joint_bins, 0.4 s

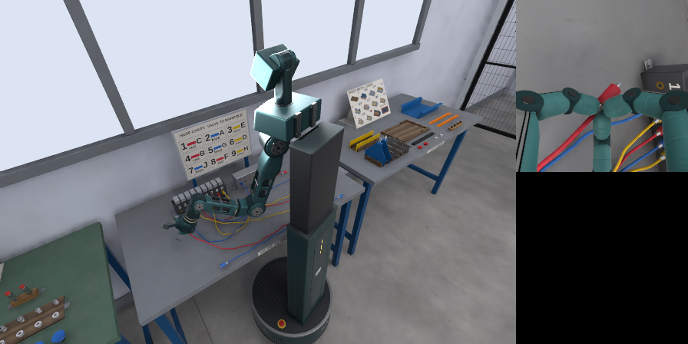R joints -58 13 108 7 -83 104, 384 370 81, 64 5 -77, 44 -84 32, 6, tips 0 -12 136, 9 5 134, -10 6 137. Torso joints 717. Base. Camera -491 653 1030, 57 -55 -62, -73 -68 -8

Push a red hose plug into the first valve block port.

147 131 111 103 145 156 0 128 128 128 128 128 128 128 128 128 128 128 128 128
